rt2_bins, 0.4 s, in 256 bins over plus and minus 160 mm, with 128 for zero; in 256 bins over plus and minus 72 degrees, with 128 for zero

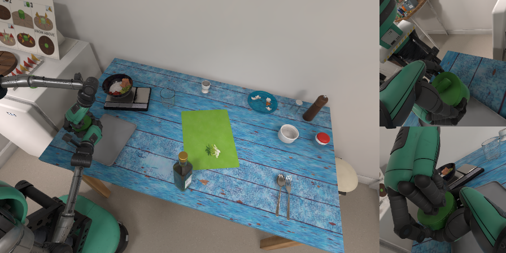R 463 7 92, 24 88 -40, 97 -25 2, 63, tips 16 5 124, 21 82 125, 4 83 125, -13 84 121, -28 88 110. L 457 -1 130, 4 7 -100, 91 -42 0, 86, tips 17 6 125, 24 -96 125, 5 -94 125, -10 -40 66, -22 -39 59. Base. Camera 195 -650 923, 50 22 -84, 45 -89 3

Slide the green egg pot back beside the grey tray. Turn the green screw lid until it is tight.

0 128 128 128 128 128 128 127 128 128 128 128 128 128 128 128 128 128 128 128 128 128 128 128 128 128 126 125 171 11 127 127 128 128 126 128 128 126 128 128 128 128 128 128 128 128 128 128
